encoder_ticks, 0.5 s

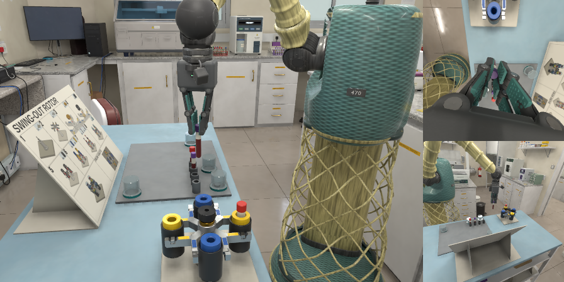R joints 146 14 3 96 -18 -51 -10, 772 -318 241, -1 0 -100, 28 -96 0, 11. Torso joints 679. Camera 1387 5 475, -84 -40 -37, -43 90 1
3713,2210,2086,3146,1843,1462,1937,11,679

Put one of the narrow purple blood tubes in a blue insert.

3592,2146,2144,2937,1886,1376,1952,0,679
